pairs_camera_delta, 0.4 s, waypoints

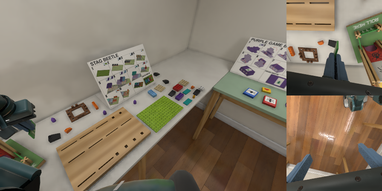R 439 197 232, 0 74 67, -96 -18 20, 110. L -404 113 444, -12 58 81, -86 34 -37, 3. Base. Camera 582, 0 -75 -66

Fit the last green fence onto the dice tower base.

R: position x=+0 y=+0 z=+0 | L: position x=-82 y=+9 z=-83 rotation rx=-0.2 ry=-23.6 rz=-20.8 grip=-3 | base forward=+0 left=+0 turn_left=+0.0
